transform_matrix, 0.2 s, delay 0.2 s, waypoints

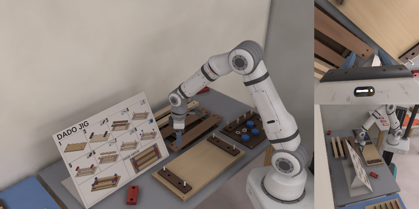R 395 -349 929, 0 0 -100, 22 98 0, 69. Base. Camera 665 849 1922, -12 -83 -55, -98 17 -4
matrix: -0.976 0.217 0.005 0.395 0.217 0.976 0.003 -0.349 -0.004 0.004 -1.000 0.929; gripper: 0.069
base: 0.000 0.000 0.000

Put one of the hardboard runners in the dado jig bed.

matrix: -0.996 -0.094 0.005 0.371 -0.094 0.996 0.001 -0.427 -0.005 0.000 -1.000 0.929
